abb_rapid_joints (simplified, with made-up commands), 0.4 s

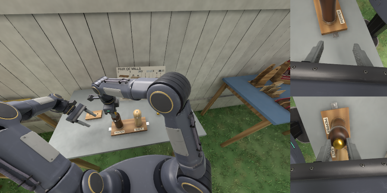R joints -51 47 -7 78 -10 70 143, 407 126 188, 0 0 -100, 100 -4 0, 34. L joints 24 33 -3 87 16 84 41, 419 287 127, -23 -67 -70, -95 32 0, 67. Torso joints 523. Base. Camera 52 -10 697, 67 -11 -73, -15 -99 0
T_ROB_R: MoveAbsJ [-50.8,46.9,-6.7,77.7,-9.8,70.2,142.5], v10, fine, tool0;
T_ROB_R: g_MoveTo 34.1;
T_ROB_L: MoveAbsJ [24.1,33.1,-3.3,86.6,15.8,83.8,41.5], v10, fine, tool0;
T_ROB_L: g_MoveTo 66.7;
Set_torso [523.4];
Set_base [0.0,0.0,0.0];

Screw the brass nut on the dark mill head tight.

T_ROB_R: MoveAbsJ [-44.1,46.8,4.6,77.7,-17.9,71.6,97.1], v150, fine, tool0;
Set_base [0.2,0.1,0.0];
